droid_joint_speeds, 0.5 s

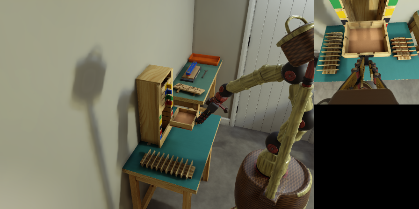R joints 10 -20 35 117 32 25 -54, 512 -21 222, 47 15 -87, 29 -96 -1, 13. Torso joints 102. Base. Camera -131 1192 1268, 53 -64 -56, -78 -62 -3

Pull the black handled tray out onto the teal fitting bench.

[0.00, -0.02, 0.00, -0.01, -0.03, 0.03, 0.03, 1.00, -0.053, 0.000, 0.000, 0.000]
